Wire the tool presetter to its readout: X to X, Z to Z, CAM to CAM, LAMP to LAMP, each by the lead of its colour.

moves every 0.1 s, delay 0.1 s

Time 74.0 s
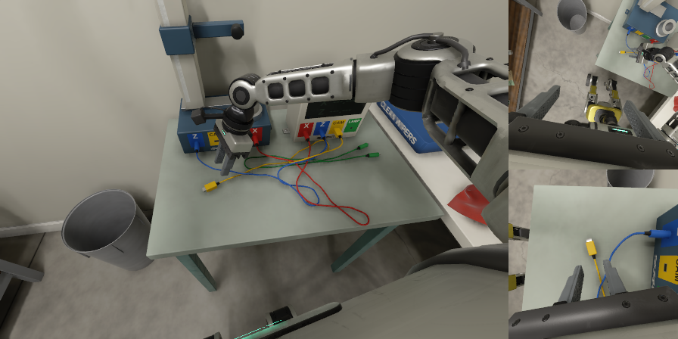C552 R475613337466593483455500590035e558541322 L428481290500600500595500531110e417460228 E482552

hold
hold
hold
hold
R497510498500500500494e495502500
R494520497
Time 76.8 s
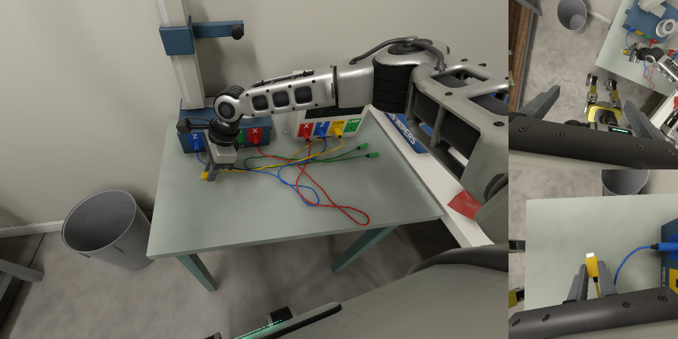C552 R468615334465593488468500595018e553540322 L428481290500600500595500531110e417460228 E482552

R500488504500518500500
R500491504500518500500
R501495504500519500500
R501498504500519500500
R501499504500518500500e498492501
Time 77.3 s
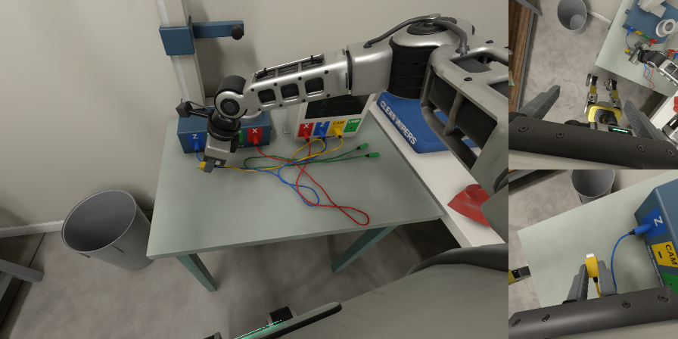C552 R468609336463593501503500600018e556535323 L428481290500600500595500531110e417460228 E482552

R501499504500518500500
R501500503499519500500
R501500503499519500500
R501501503500518500500
R502500503500518500500
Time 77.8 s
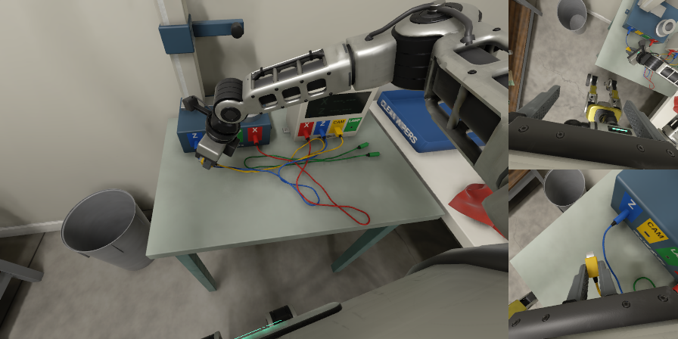C552 R469608338465593514537500593018e555532323 L428480290500600500595500531110e417460228 E482552

R502500503500519500500
R501500503500519500500
R502501503500519500500
R502501503500519500500
R502501503500518500500
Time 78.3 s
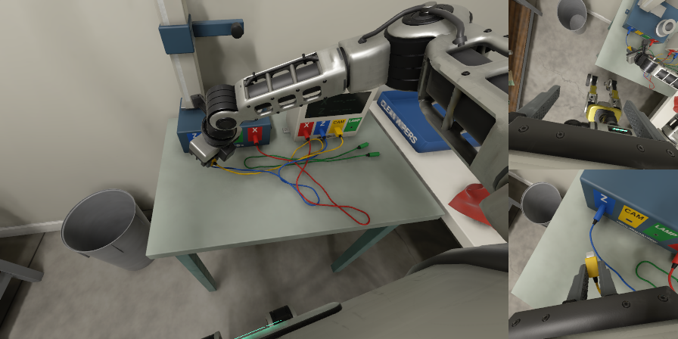C552 R470608340472593525567500575018e553532323 L428480290500600500595500531110e417460228 E482552

R502501503500518500500e491499500
R502502504500519500500
R502502504500519500500
R503503503500518500500
R503503503500518500500
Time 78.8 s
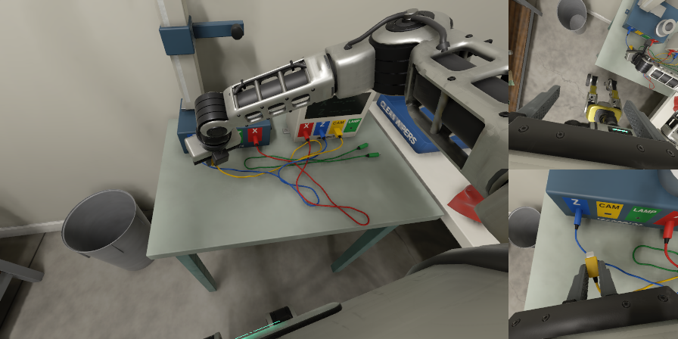C552 R471610342482593533588500547018e548534323 L428481290500600500595500531110e417460228 E482552

R502504503500518500500
R502507505500518500500
R501514510500514500500
R500520514500508500500e488509498
R499517515500504500500e491507498
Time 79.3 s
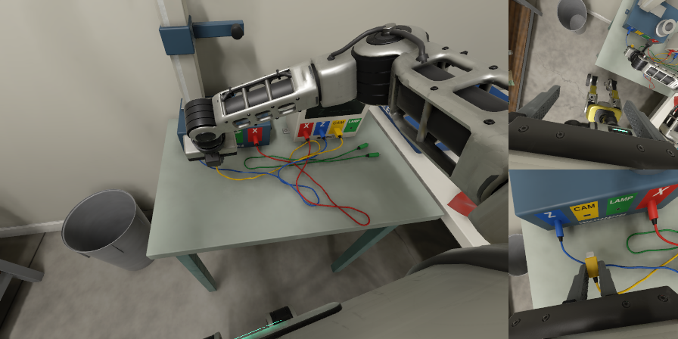C552 R472614345494593537599500517018e543538322 L428481290500600500595500531110e417460228 E482552

R498510513
R498504508
hold
hold
hold
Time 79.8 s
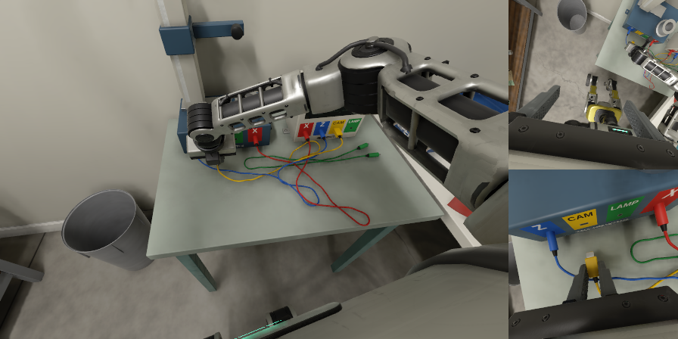C552 R471619350495593537599500513018e540541322 L428481290500600500595500531110e417460228 E482552

R500499508
R499499517
R498500520
R497500519500499500500
R497500515
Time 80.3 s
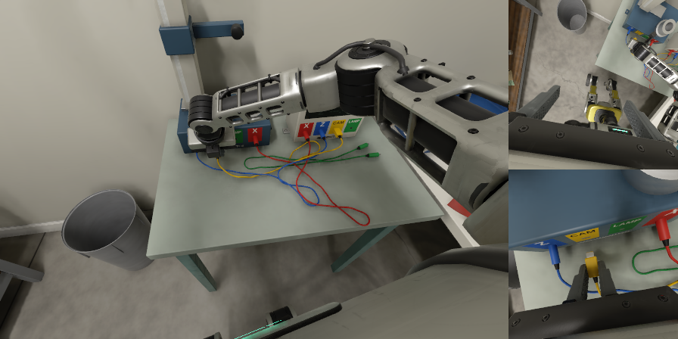C552 R471619357495593537599500513018e539541321 L428481290500600500595500531110e417460228 E482552

R498499512
R499499508
R499500506
R499500505
R500500505
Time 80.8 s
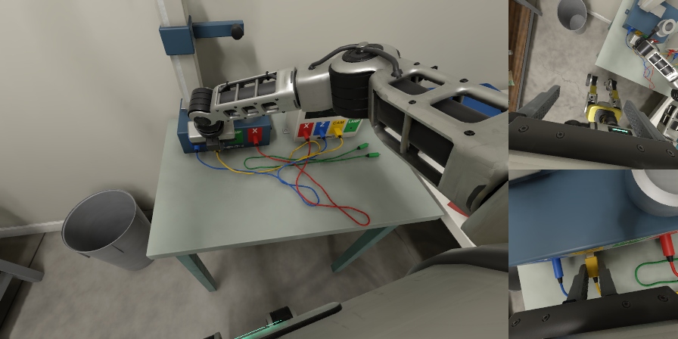C552 R470619362495593537599500514018e537542321 L428481290500600500595500531110e417460228 E482552

R499499507
R499499509502500500500
R499499512503500501500
R498498515
R498498516504500501500
